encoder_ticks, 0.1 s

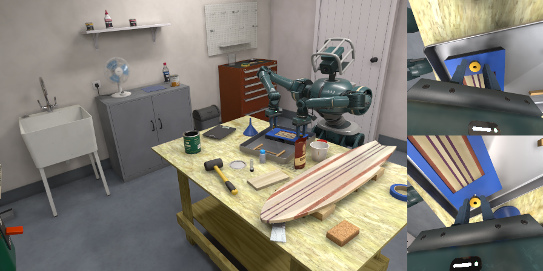R joints 127 34 -126 109 -65 70 -24, 423 -152 79, -1 -1 -100, 100 -9 0, 24. L joints 108 23 -104 111 -77 78 163, 379 41 56, 0 0 -100, 98 -20 0, 37. Torso joints 262. Base. Camera 1762 1051 794, -49 -77 -39, -82 57 -8
3490,2437,612,3293,1313,2841,1778,24,3276,2308,864,3307,1174,2937,3898,37,262,0,0,2048

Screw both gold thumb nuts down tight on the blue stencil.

3481,2436,608,3296,1302,2831,1783,20,3276,2308,864,3307,1174,2937,3898,37,262,0,0,2048
